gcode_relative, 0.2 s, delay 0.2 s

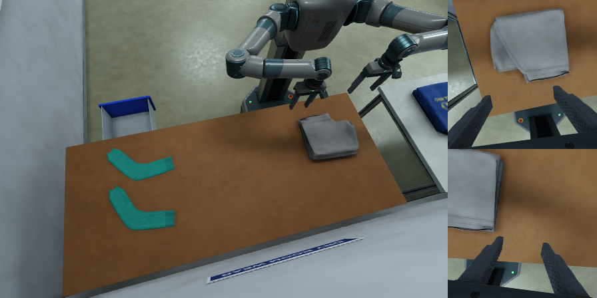R 520 -213 1094, 0 0 -100, -1 -100 0, 69. L 518 87 1164, 0 0 -100, -1 -100 0, 110. Base. Camera 1074 -734 2034, -37 10 -92, 18 98 4

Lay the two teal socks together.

T1 G91 G1 X-0.5 Y1.5 Z0.3
T2 G91 G1 X-0.2 Y1.4 Z0.0 A0.0 B-0.1 C0.0 S109.5
M100 (base) 3.1 -9.5 -0.2
